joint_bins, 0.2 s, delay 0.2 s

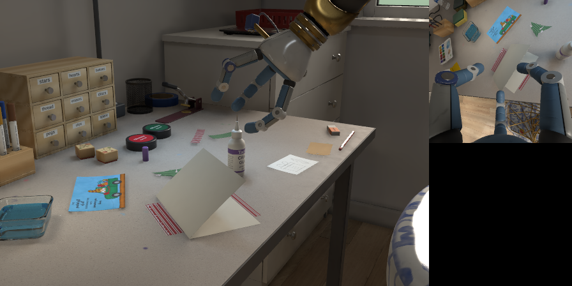R joints 143 -1 24 133 61 40 53, -4 -404 187, 32 -58 -75, -66 42 -62, 67, tips 0 -41 146, 36 20 147, -36 21 146. Torso joints 409. Camera 669 -45 379, -82 -48 -32, -51 86 0

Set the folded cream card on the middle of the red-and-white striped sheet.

128 128 128 128 128 128 128 120 128 128 128 128 128 128 128 128 128 128
